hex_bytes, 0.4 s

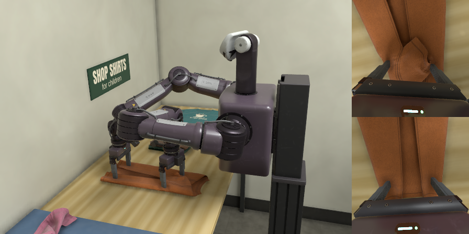R -270 736 1340, 0 100 0, -36 0 -93, 110. L -39 734 1242, 1 100 0, 63 0 78, 110. Base. Camera 1539, -1 35 94, 100 4 0

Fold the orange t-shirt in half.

8007F96E47FC7FE81B0008117F96F27FD80081E070800800800
